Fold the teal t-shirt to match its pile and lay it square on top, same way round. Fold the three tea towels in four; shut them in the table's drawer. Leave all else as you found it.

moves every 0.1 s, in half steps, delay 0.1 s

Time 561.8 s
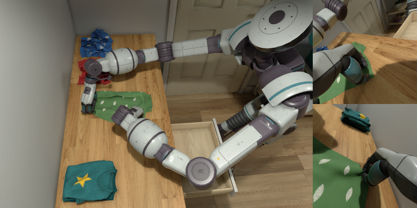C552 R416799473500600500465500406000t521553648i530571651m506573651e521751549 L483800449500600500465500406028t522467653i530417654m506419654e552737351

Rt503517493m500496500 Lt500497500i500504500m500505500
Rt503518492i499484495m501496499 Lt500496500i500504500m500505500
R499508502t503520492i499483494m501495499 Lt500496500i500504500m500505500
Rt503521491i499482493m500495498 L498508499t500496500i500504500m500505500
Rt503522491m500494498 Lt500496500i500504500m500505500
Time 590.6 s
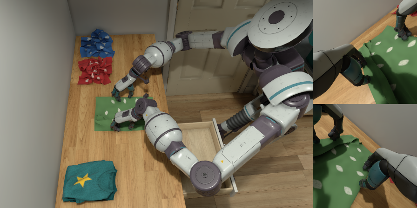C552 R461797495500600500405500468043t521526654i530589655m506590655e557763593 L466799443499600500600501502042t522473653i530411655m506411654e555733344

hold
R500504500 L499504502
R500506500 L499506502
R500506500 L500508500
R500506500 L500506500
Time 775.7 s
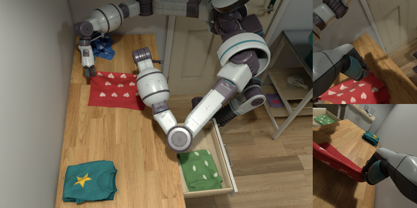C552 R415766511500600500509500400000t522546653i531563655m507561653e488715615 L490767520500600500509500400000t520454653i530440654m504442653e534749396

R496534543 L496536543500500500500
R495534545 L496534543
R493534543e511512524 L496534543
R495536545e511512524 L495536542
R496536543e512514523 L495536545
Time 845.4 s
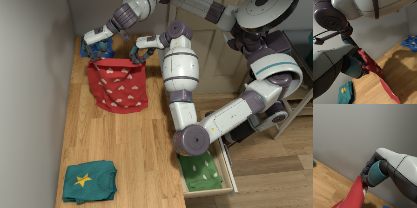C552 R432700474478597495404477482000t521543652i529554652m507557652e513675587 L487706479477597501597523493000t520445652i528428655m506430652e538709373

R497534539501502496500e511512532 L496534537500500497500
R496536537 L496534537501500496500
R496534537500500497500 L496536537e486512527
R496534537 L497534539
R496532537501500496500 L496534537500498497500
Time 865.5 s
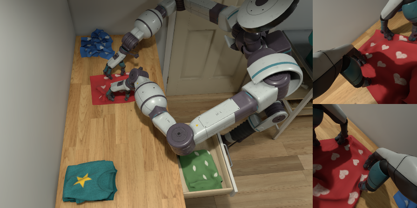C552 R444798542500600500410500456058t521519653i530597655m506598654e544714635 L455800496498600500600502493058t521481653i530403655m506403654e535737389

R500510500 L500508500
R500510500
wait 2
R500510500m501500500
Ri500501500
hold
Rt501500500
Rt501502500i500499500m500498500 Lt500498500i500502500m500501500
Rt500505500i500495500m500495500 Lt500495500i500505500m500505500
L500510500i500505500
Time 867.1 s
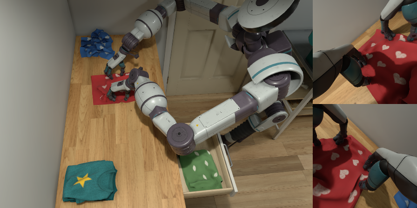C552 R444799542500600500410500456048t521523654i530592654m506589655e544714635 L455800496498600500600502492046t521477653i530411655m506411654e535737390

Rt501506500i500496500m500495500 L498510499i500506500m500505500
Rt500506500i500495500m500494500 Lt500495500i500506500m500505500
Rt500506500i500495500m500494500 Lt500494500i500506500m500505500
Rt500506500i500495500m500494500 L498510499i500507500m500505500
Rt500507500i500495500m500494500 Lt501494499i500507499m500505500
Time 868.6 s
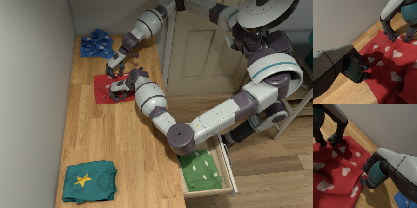C552 R444798542499600499410499456020t521533653i530573655m506574654e544714635 L455800496498600500600503492009t522461654i530432655m506432655e535737389

Ri500494500 Lt500492498i499506498m500503498
Rt500501500i500498499 Lt502479493i499515495m500507496
Rt501515497i499491496m500495498 Lt503467487i499522491m501510494
Rt503527492i499483492m501491496 Lt504464485i499523490m501512494
Rt504534488i499479490m501488495 L500510497i498520490m501510495
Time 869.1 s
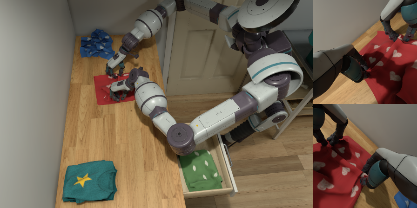C552 R444799542500600499410499456014t521536653i530567654m506574654e544714635 L455800496498600500600502492001t522457653i531436654m506436654e535737389

R499508502i499482492 Li496520490
Li499522490
R499510502t502527489i497482492m500491497 Lt506469487m501508497
Rt501528489m500490497 Lm501508496
Rt502529488i493483492m500489496 Lt506468487i499523490m500509496
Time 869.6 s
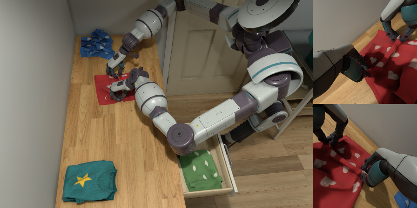C552 R444799542500600499410499456001t524544651i536561653m506570653e544714635 L455800496498600500600502493000t520453652i530435654m506438652e535737389

Ri496480491 Li499523489
Rt503530488i497479491m501489496 Lt506468486i499524489
Rm501489496 Lt506467486m502509496
R500512503i497479490m501488495 Li497524489
R500512503t504532487m501488495
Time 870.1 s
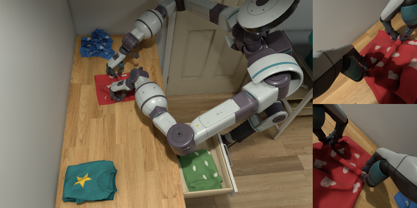C552 R444798542499600499410499456001t522543652i531561654m506568653e544714635 L455800496498600500600502493000t520453652i531435655m505440653e535737389

Rt504533487i498479490 Lm500510495
L498510499i497525489
R500512503i498478490 Lt505466485m501510495
R500510503t504534486m500488495
Ri498477489 Lt506465485i498525488
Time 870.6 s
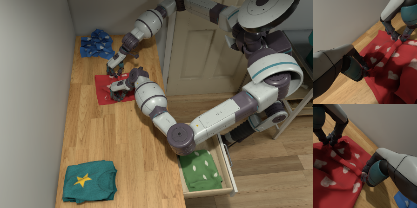C552 R444798542499600499410499456001t521542652i530561654m506567654e544714635 L455799496498600500600502493000t519453653i530436655m505441653e535737389

R500512503t504535486m501488495 Lm501510495
hold
Rm501488495
R500512503t504536485 L501510498
hold
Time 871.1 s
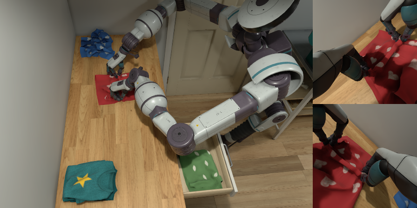C552 R444798542499600499410499456001t522542653i531560654m506566654e544714635 L455799496498600500600502493000t520453653i531436655m509439655e535737389

hold
R499510504m502488494 L498512499
hold
hold
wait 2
R500492503 L501492498
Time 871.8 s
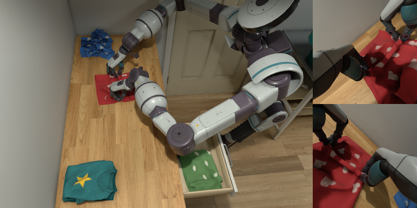C552 R444798542499600500410499456000t522542653i531560654m506565654e544714635 L455799496498600500600502493000t520453653i531436655m509439655e535737389

R500472503 L501472498
R499458502 L498456499
R499450502 L498450499m498512493
R502448501 L501450498e493470497
R500454500 L501454498
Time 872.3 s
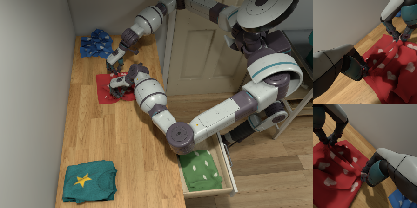C552 R444789542500600500410500456000t522543653i531560654m506562653e545712636 L454791496498600500600502493000t519452653i530436655m506439654e534734389

R500472500 L501470498i498526488
hold
hold
hold
Lt507466485
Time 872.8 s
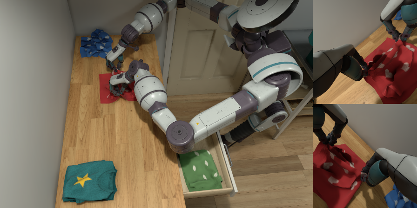C552 R444784542500600500410500456000t522543653i531560654m507562653e545710637 L455786496498600500600502493000t519452653i530436655m504441654e533730388

hold
R500500500 L500498500
R497490500e504508501 L497490500e508520506
R497474500e510516500 L497474500e517534511
R497456500500500503500e514512498 L498458499499500502500e525532517
R500444500e514502496 L498444499e525516520
R500434500e513492493 L498436499e525504523
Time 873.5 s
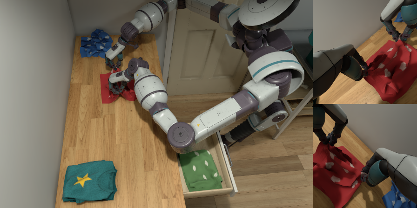C552 R444779542499600499410499456000t522543653i531560654m507562653e547712637 L454780496498600500600502493000t519452653i530436655m504441654e536735390

R500440500e512484492 L500440500499500502500e524492522
R497444500e512478492 L498444499e523482519
R499450502502500501500e512474492 L498450499e522476518
R499452502500500503500e512474492 L498452499e522474518
R500454500t504536485e513472490 L500454500499500502500e525474517
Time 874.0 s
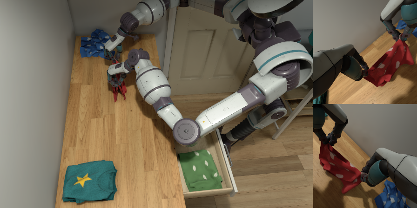C552 R443764542499600499410498456000t522543653i531560654m507562653e550707635 L454766496497600500600503493000t519452653i530436655m504441654e541732396

R500456500e513472487 L501456498e526470519
R500456500e513472484 L501456498e528470520
R500460500e514474483 L503460500e529470521
R502464501e515478481 L503464500500500500500e531474525
R502470501e518484478 L502470501e536480529
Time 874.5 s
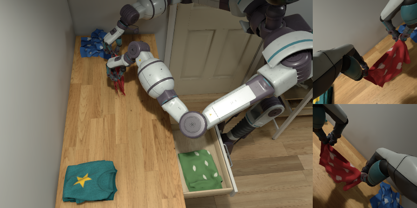C552 R443752542497600499410497456000t522543653i531560654m507562653e553700631 L454753496496600500600504493000t519452653i530436655m504441654e548725401

R503484503501500498500e520492472 L503482500501500498500e539486534
R504502501501500496500e518504471 L504502501500500497500e541498535
R504516501e512518479 L503516500500500497500e529514528
R503520500e505520491 L503522500500500497500e514520514
R502512501501500498500 Le503514503
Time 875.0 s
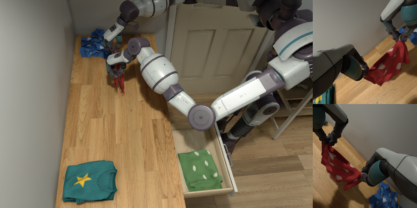C552 R444747542499600499410499456000t522543653i531560654m507562653e558699625 L454748496497600500600503493000t519452653i530436655m504441654e557722409

L496488499
hold
R502494501
hold
hold
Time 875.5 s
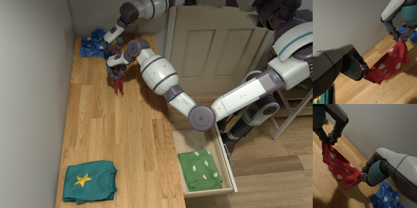C552 R445750542501600500410500456000t522543653i531560654m507562653e558701625 L455751496498600500600502493000t519452653i530436655m504441654e557724409

hold
hold
hold
hold
hold
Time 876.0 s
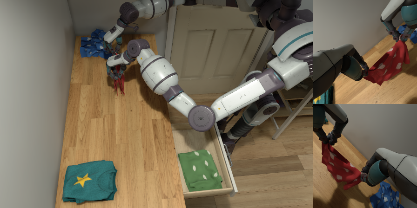C552 R444750542500600500410500456000t522543653i531560654m507562653e558700625 L455750496498600500600502493000t519452653i530436655m504441654e557724409

hold
hold
hold
hold
hold
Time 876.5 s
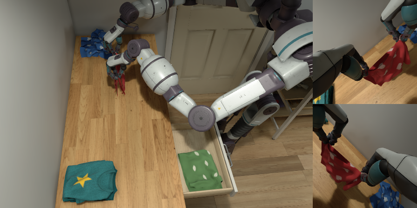C552 R444749542500600500410500456000t522543653i531560654m507562653e558700625 L455750496498600500600502493000t519452653i530436655m504441654e557724409

hold
hold
hold
hold
hold
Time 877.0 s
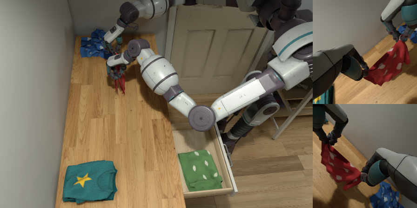C552 R444749542500600500410500456000t522543653i531560654m507562653e558700625 L455750496498600500600502493000t519452653i530436655m504441654e557724409

hold
hold
hold
hold
hold
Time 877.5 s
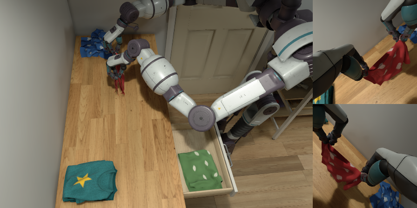C552 R444749542500600500410500456000t522543653i531560654m507562653e558700625 L455750496498600500600502493000t519452653i530436655m504441654e557724409

hold
hold
hold
hold
hold
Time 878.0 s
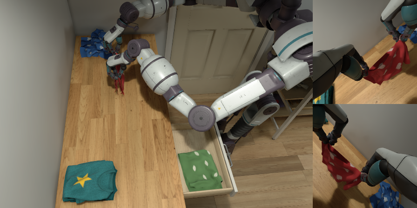C552 R444749542500600500410500456000t522543653i531560654m507562653e558700625 L455750496498600500600502493000t519452653i530436655m504441654e557724409

hold
hold
hold
hold
hold
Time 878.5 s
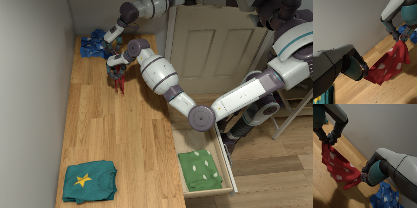C552 R444749542500600500410500456000t522543653i531560654m507562653e558700625 L455750496498600500600502493000t519452653i530436655m504441654e557724409

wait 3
R507496475 L507498475
R516496451502502501500 L515498450
R521494435 L518498433500502500500
R523494434502502501500 L518500433
R520494437500502500500 L517498434500502497500
R520498439500502500500 L517498437
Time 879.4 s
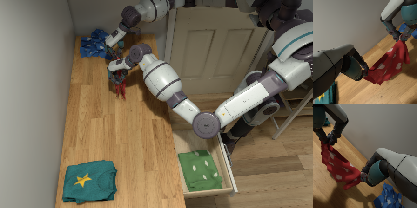C552 R448748531499600500410500457000t522543653i531560654m507562653e555702621 L458750485498600500600502492000t519452653i530436655m504441654e562725400

R519498441500502500500 L516498439e523494446
R522496438500502500500 L516500439498502499500
R521496435500502500500e481506472 L517498434
R520494437e481502472 L519496435501502498500
R520496437502502501500 L516496436
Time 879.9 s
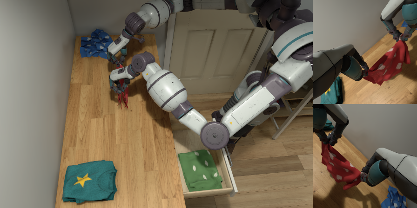C552 R453748517500600500409500459000t522543653i531560654m507562653e551705615 L461750471499600500600501491000t519452653i530436655m504441654e568724387

R522500438 L517500437
R521500435500502500500 L517500434498502499500
R523500434 L520498431
R524500429500502500500 L521498429
R524500429e478508457 L521500429500502500500
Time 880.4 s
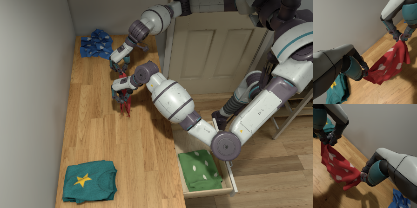C552 R459747499499600500408499461000t522543653i531560654m507562653e546708605 L466749452499600500599501490000t519452653i530436655m504441654e577723375

R522500431e480506455 L521500429
R522500431500502500500e481506454 L521502429
R522500431 L520500431
R522502431 L520500431501502498500
R522500431 L521502429
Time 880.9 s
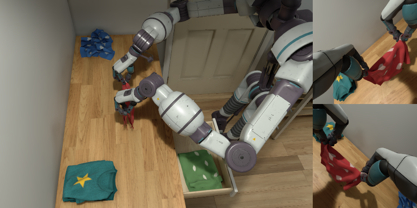C552 R465747481499600500407499462000t522543653i531560654m507562653e541710594 L472749434499600500599501489000t519452653i530436655m504440654e588721363

R522498431500502500500 L521500429500502500500e542478454
R522498431 L521498429
R524500429 L521500429498502499500
R522500431e484502443 L521500429
R522500431500502500500e485500442 L521500429500502500500
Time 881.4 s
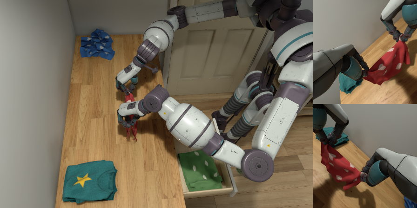C552 R471747463499600500407499463000t522543653i531560654m507562653e538713580 L477749417499600500599501487000t519452653i530436655m504440654e599716352

R522502431e488502442 L520500431
R524502429500502500500e490504438 L521500429500502500500
R524500432 L521500429
R521500435 L518498433500502500500
R514500457 L511500458
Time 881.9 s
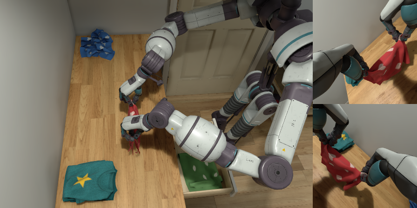C552 R476748447500600500407500464000t522543653i531560654m507562653e535714565 L482749401499600500599501486000t519452653i530436655m504440654e610710343

hold
L500500500
R498500506500502500500
hold
hold
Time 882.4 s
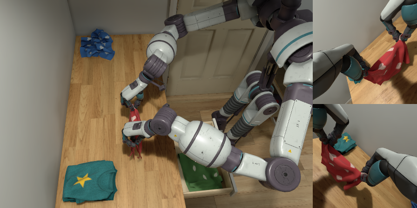C552 R478748440499600500406500465000t522543653i531560654m507562653e534714560 L484749393499600500599501485000t519452653i530436655m504440654e614709341

hold
L500500500
hold
R502502501 L502502501
R509514502 L507512501
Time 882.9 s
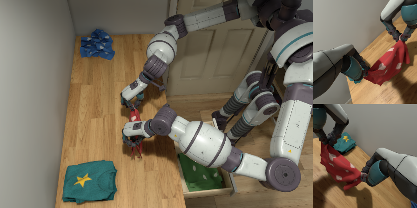C552 R478748440499600500406500465000t522543653i531560654m507562653e534714559 L484749393499600500599501485000t519452653i530436655m504440654e614709341

R514526501 L514524501
R519534502500498500500 L519532502
R519530502 L517532504501500498500
R520532503 L517530504
R522532502e508514509 L517530504
